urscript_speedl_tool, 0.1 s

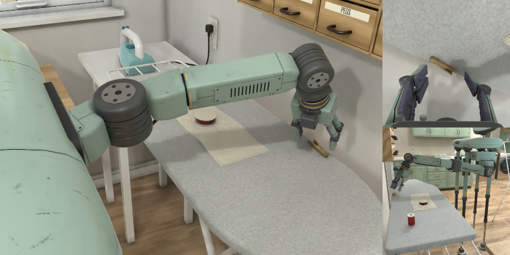R 300 502 851, 29 86 43, -86 3 51, 72. Camera 1429, 0 49 87, 100 -1 0

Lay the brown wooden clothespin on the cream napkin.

speedl(in_tool([0.002, -0.001, 0.064, 0.00, 0.00, 0.00]), a=5)
rq_move(102)
